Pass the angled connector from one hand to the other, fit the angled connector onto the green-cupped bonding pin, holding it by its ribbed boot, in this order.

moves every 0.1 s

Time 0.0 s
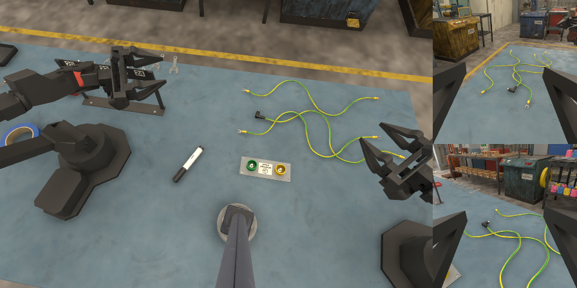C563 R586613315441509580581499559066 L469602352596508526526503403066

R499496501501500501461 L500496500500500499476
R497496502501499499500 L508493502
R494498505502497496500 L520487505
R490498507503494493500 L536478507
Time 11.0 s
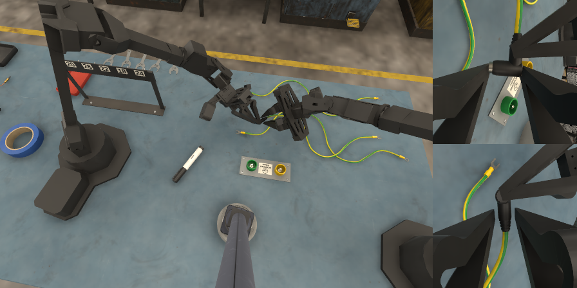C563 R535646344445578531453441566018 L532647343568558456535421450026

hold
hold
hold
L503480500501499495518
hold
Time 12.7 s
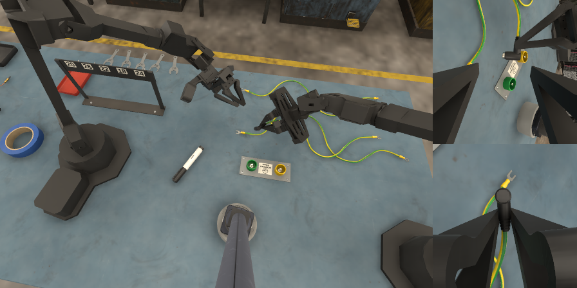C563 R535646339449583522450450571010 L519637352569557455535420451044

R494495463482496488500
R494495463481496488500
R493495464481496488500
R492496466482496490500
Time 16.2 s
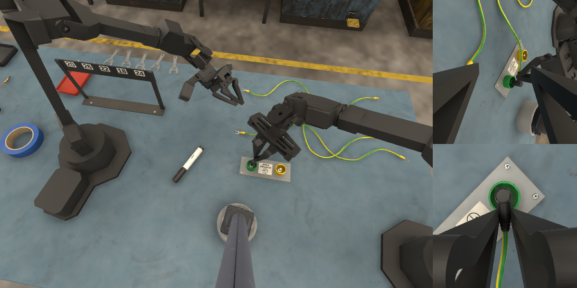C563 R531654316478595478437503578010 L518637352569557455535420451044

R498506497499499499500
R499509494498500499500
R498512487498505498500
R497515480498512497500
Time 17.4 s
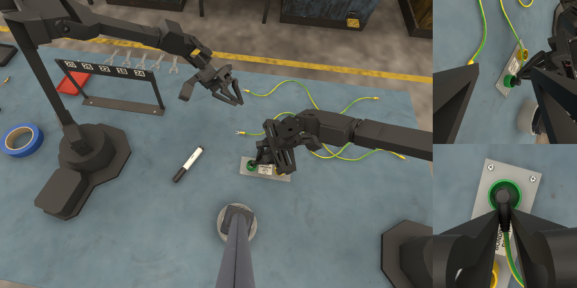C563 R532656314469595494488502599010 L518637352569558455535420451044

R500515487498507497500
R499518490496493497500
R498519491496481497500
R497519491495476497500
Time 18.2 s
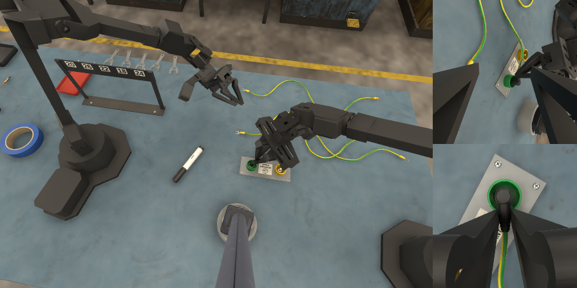C563 R532656315473595485459502591010 L518637352569558455535420451044

R496519488494473496500
R496518487495475496500
R496515484496488497500
R497513481497502498500
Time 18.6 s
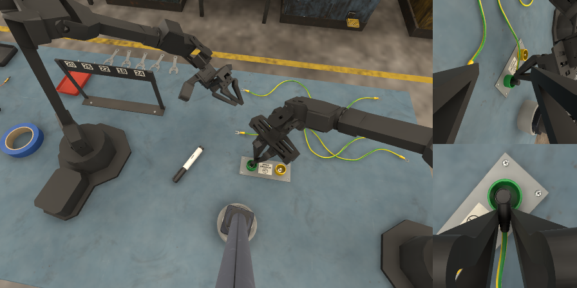C563 R532656316477595480443503582010 L518637352569558455535420451044

R498512479497513498500
R498511479498519498500
R499511480498520498500
R499511481499520498500
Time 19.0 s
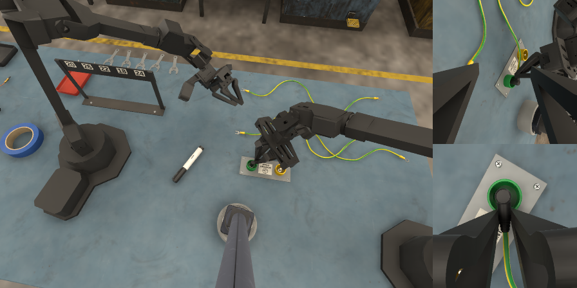C563 R532656315472595486463503593010 L518637352569558455535420451044

R500511482499520498500
R500511483499520498500
R500510484499521498500
R500510485499520497500
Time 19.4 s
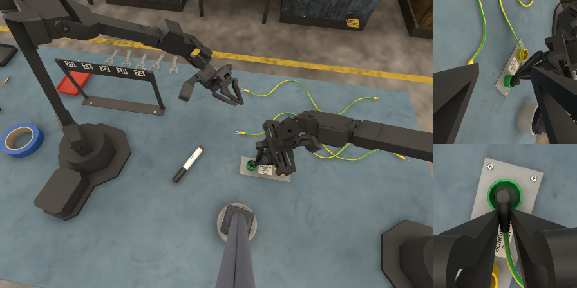C563 R532657314469595494489502599010 L518637352569558455535420451044

R500510486499514497500
hold
hold
hold
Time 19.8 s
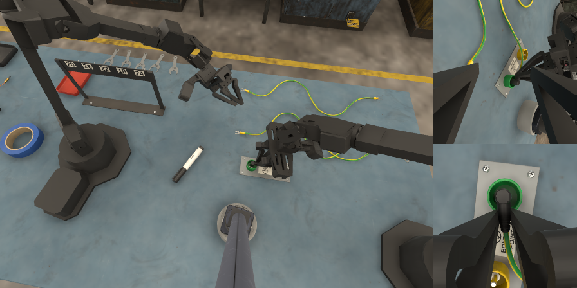C563 R532657313469595498499502600010 L518637352569558455535420451044

R497498494500499500500
R493487498502499502500
R492479502503499503500
R490472504504499505500
R490471504
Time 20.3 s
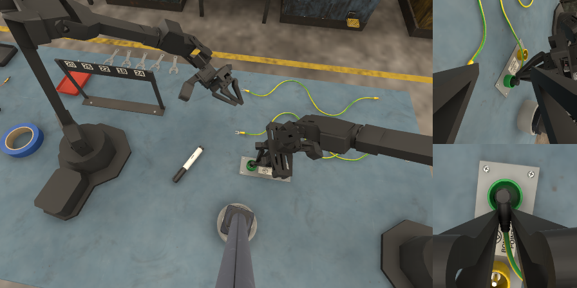C563 R532656313470595498499501600010 L518637352569558455535420451044

hold
hold
R492479504503499504500
R494485503502500502525
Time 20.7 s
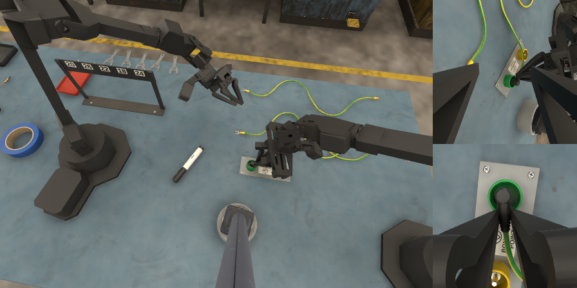C563 R532656313470595498499502600010 L518637352569557455535420451044

R494486503
hold
R494488502
hold
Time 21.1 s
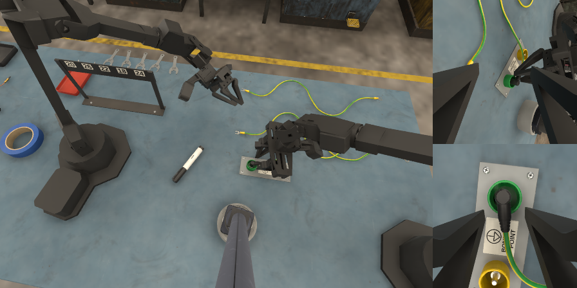C563 R532656313470595498499502600035 L518637352569557455535420451044

hold
R495487503
R498479504
R501469504
R506454504
R509438505
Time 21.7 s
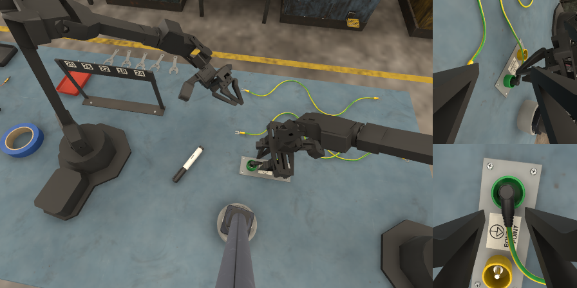C563 R533654313472596497499503600035 L518637352569557455535420451044

R512426505
R514425505
R511438505
R506455504
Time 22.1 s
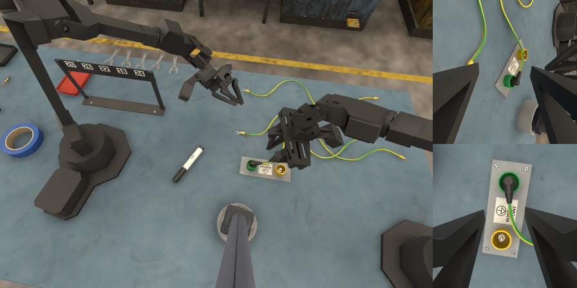C563 R538639313472596497499503600035 L518637352569557455535420451044

hold
hold
R498478504
hold
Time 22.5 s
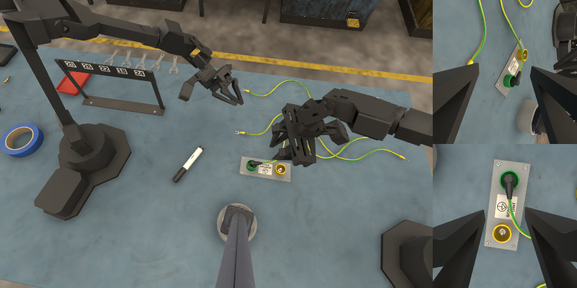C563 R539636313472596497499503600035 L518637352569557455535420451044

hold
hold
hold
hold
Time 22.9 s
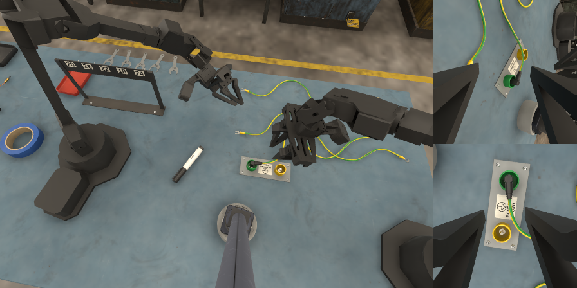C563 R539636313472596497499503600035 L518637352569557455535420451044

hold
hold
hold
hold
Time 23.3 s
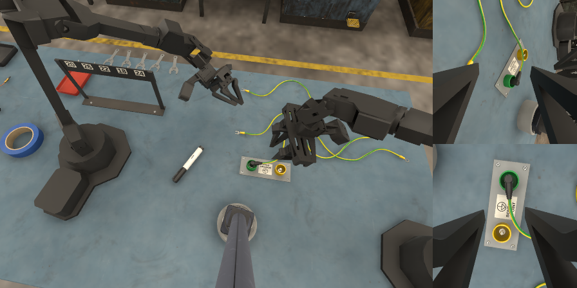C563 R539636313472596497499503600035 L518637352569557455535420451044

done
